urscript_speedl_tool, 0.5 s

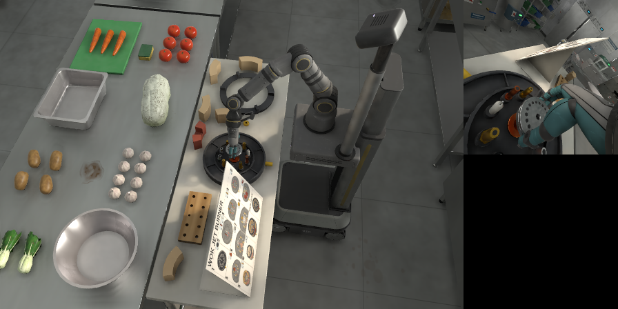R -7 1467 1009, 0 100 0, -16 0 -99, 66, tips 13 -2 105, 18 76 106, 3 77 105. Base. Camera 1560, -1 83 56, 100 1 0

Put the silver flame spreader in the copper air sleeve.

speedl(in_tool([0.000, -0.001, 0.036, 0.00, 0.00, 0.00]), a=5)
rq_move(93)
set_thumb([0.000, 0.000, 0.000])
set_index([0.000, 0.000, 0.000])
set_middle([0.000, 0.000, 0.000])
set_base([0.000, 0.000, 0.000])
